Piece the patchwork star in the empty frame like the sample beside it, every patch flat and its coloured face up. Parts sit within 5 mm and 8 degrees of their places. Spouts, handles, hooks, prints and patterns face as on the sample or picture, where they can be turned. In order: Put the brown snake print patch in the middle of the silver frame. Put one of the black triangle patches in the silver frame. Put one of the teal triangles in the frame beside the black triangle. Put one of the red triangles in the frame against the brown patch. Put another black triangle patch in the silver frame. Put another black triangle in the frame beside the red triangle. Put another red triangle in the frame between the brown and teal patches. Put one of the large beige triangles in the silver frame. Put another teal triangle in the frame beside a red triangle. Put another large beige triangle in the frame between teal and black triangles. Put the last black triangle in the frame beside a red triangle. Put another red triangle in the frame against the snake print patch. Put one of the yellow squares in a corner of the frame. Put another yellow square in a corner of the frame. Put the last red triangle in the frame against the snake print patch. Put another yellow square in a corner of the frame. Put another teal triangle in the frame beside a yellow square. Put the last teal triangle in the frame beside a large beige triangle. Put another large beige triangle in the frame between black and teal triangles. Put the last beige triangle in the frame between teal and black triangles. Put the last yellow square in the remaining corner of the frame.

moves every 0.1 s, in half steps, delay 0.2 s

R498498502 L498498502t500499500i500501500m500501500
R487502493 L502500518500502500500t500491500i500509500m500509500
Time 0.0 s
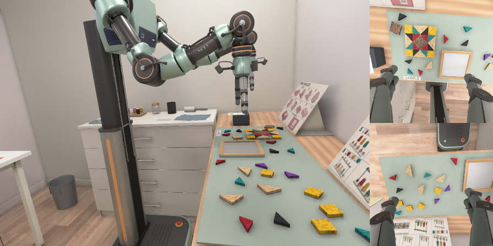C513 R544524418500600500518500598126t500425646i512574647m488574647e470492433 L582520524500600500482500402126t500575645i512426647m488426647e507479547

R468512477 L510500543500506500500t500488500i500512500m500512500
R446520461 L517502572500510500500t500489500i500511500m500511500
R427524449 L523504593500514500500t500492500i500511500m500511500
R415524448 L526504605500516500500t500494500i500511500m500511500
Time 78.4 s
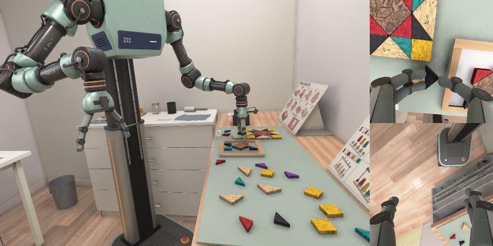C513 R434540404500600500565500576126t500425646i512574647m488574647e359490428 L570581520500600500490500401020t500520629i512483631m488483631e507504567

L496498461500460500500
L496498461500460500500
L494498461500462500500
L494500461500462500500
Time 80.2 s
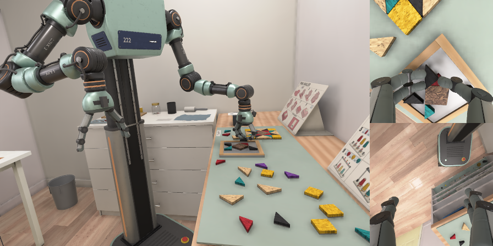C513 R434540404500600500565500576126t500425646i512574647m488574647e359490427 L568583499500600501556501417020t500520629i512483631m488483631e506508546

hold
L500502504498500500500
L502504504
L502508504
L500508502
L498508500
L498508500
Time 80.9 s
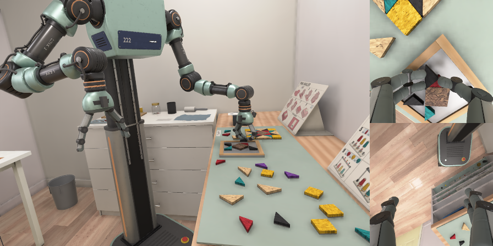C513 R434540404500600500565500576126t500425646i512574647m488574647e359490427 L568584500500600500556500417020t500520629i512483631m488483631e506508547

L500504500
Lt500496499i500504498m500504498
Lt500499499i500501499m500501499
Lt500501500i500499500m500499500
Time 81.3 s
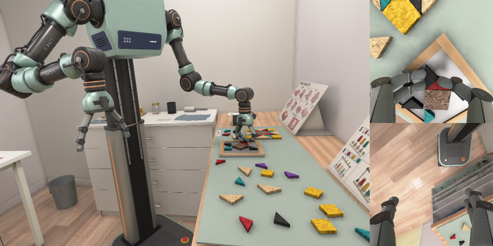C513 R434540404500600500565500576126t500425646i512574647m488574647e359490427 L568586500500600500556500417020t500520629i512483631m488483631e506508546

Lt500502499i500497500m500497500
Lt500504500i500496500m500496500
Lt500502500i500496500m500496500
hold
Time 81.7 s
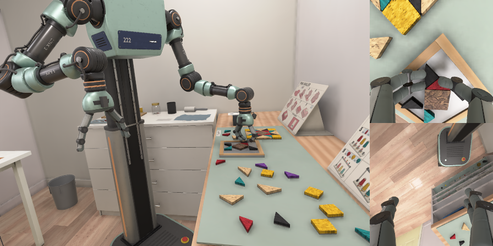C513 R434540404500600500565500576126t500425646i512574647m488574647e359490427 L568586500500600500556500417022t500521629i512482631m488482631e506508546

L498496502i500499500m500499500
L498490502
L497484506t500501500i500499500m500499500
L492484525500506498500
